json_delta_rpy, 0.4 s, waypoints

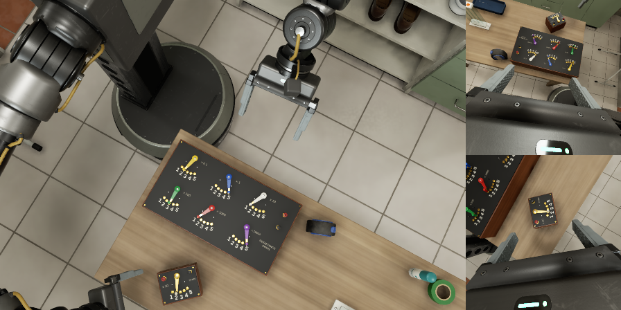R 407 -607 150, 37 34 -86, 68 -74 0, 110. L 473 -147 303, 7 -64 -77, -100 -5 -5, 110. Camera 499 -362 1054, -8 15 -98, 88 48 1

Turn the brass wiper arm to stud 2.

{"done": true}
